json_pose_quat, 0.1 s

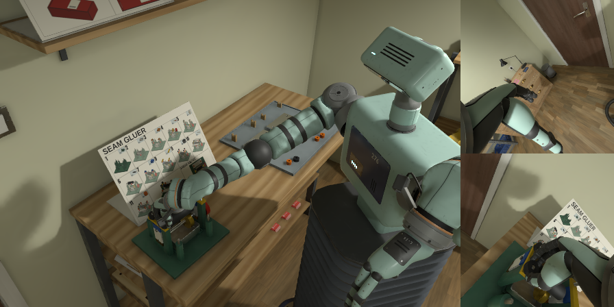R 628 -114 158, 0 1 -100, 50 -87 -1, 19, tips 12 24 104, 21 55 105, 5 55 105. L 317 392 476, 0 0 -100, -94 -34 0, 81, tips 13 10 103, 18 -89 104, 3 -90 105. Base. Camera 608 659 992, -18 -77 -61, -97 23 0
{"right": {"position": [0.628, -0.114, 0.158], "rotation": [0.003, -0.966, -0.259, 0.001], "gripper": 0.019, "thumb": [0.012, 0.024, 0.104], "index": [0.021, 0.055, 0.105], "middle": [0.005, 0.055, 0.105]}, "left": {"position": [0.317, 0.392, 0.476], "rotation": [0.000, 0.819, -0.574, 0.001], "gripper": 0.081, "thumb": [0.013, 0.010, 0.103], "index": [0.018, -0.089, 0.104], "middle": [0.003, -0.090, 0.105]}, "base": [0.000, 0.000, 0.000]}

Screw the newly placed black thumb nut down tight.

{"right": {"rotation": [0.002, -0.966, -0.259, 0.002], "gripper": 0.004, "thumb": [0.013, 0.030, 0.102], "index": [0.020, 0.053, 0.104], "middle": [0.005, 0.052, 0.104]}}
